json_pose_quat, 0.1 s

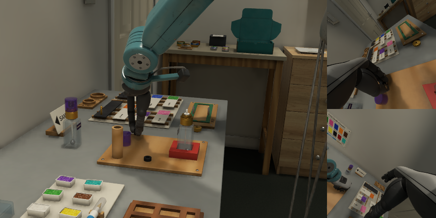R 469 -21 360, 0 0 -100, 100 0 0, 96, tips 15 -12 123, 21 106 124, 4 106 125. L 517 92 39, 0 1 -100, -56 83 1, 5, tips 15 -34 125, 24 -52 126, 7 -56 125. Camera 223 833 332, 29 -91 -29, -95 -31 4
{"right": {"position": [0.469, -0.021, 0.360], "rotation": [0.000, -0.707, -0.707, 0.000], "gripper": 0.096, "thumb": [0.015, -0.012, 0.123], "index": [0.021, 0.106, 0.124], "middle": [0.004, 0.106, 0.125]}, "left": {"position": [0.517, 0.092, 0.039], "rotation": [0.001, -0.294, 0.956, 0.004], "gripper": 0.005, "thumb": [0.015, -0.034, 0.125], "index": [0.024, -0.052, 0.126], "middle": [0.007, -0.056, 0.125]}}

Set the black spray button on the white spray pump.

{"right": {"position": [0.469, -0.021, 0.361]}, "left": {"position": [0.508, 0.095, 0.064], "rotation": [0.002, -0.311, 0.951, -0.001], "gripper": 0.000, "thumb": [0.016, -0.040, 0.122], "index": [0.023, -0.050, 0.124], "middle": [0.006, -0.052, 0.124]}}
